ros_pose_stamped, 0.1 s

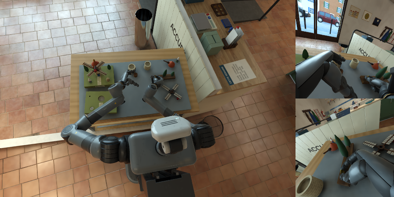R 610 -134 44, 81 12 -57, -3 -97 -24, 0, tips 16 35 124, 24 58 125, 6 44 74, -13 41 66. L 569 46 140, 11 -78 -62, -99 -15 1, 96, tips 17 13 122, 29 -106 123, 6 -107 125, -18 -107 121. Base. Camera 32 136 1184, 33 -14 -93, -15 -98 10
right_pose: {position: {x: 0.6100, y: -0.1335, z: 0.0440}, orientation: {x: -0.885, y: 0.069, z: -0.450, w: 0.102}}
right_gripper: {position: 0.0000}
right_thumb: {thumb_x: 0.0162, thumb_y: 0.0351, thumb_z: 0.1238}
right_index: {index_x: 0.0245, index_y: 0.0578, index_z: 0.1251}
right_middle: {middle_x: 0.0056, middle_y: 0.0443, middle_z: 0.0740}
right_ring: {ring_x: -0.0131, ring_y: 0.0405, ring_z: 0.0661}
left_pose: {position: {x: 0.5687, y: 0.0457, z: 0.1404}, orientation: {x: 0.683, y: -0.584, z: 0.328, w: 0.290}}
left_gripper: {position: 0.0960}
left_thumb: {thumb_x: 0.0169, thumb_y: 0.0127, thumb_z: 0.1220}
left_index: {index_x: 0.0291, index_y: -0.1060, index_z: 0.1235}
left_middle: {middle_x: 0.0056, middle_y: -0.1069, middle_z: 0.1246}
left_ring: {ring_x: -0.0180, ring_y: -0.1070, ring_z: 0.1210}
base: {forward: 0.0000, left: 0.0000, turn_left: 0.000}

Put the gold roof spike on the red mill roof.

right_pose: {position: {x: 0.6101, y: -0.1335, z: 0.0454}, orientation: {x: -0.885, y: 0.069, z: -0.450, w: 0.102}}
right_thumb: {thumb_x: 0.0179, thumb_y: 0.0453, thumb_z: 0.1204}
right_index: {index_x: 0.0235, index_y: 0.0478, index_z: 0.1212}
right_middle: {middle_x: 0.0056, middle_y: 0.0442, middle_z: 0.0711}
right_ring: {ring_x: -0.0131, ring_y: 0.0405, ring_z: 0.0636}
left_pose: {position: {x: 0.5686, y: 0.0457, z: 0.1405}, orientation: {x: 0.684, y: -0.583, z: 0.329, w: 0.289}}
left_thumb: {thumb_x: 0.0168, thumb_y: 0.0126, thumb_z: 0.1220}
